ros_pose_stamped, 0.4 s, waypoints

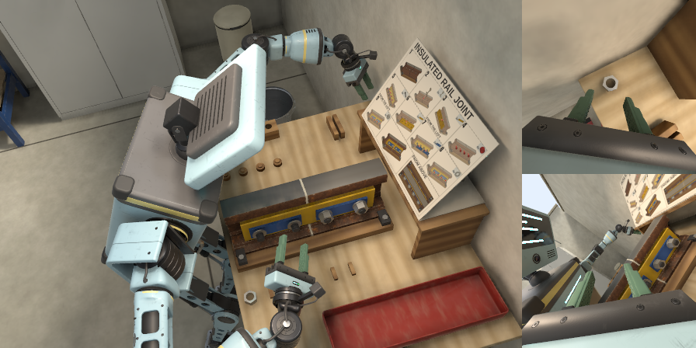R 381 -179 318, 0 100 0, 77 0 -64, 53. L 579 601 89, 47 -18 -87, -34 -94 1, 54. Base. Camera 486 -703 1316, -17 58 -79, 99 13 -12
right_pose: {position: {x: 0.3808, y: -0.1794, z: 0.3185}, orientation: {x: -0.640, y: -0.301, z: -0.301, w: 0.640}}
right_gripper: {position: 0.0530}
left_pose: {position: {x: 0.5787, y: 0.6012, z: 0.0892}, orientation: {x: 0.952, y: -0.165, z: 0.254, w: 0.048}}
left_gripper: {position: 0.0535}
base: {forward: 0.0000, left: 0.0000, turn_left: 0.000}

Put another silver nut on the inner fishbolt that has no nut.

left_pose: {position: {x: 0.6131, y: 0.5868, z: 0.0214}, orientation: {x: 0.951, y: -0.171, z: 0.255, w: 0.050}}
base: {forward: 0.0000, left: 0.0001, turn_left: 0.000}
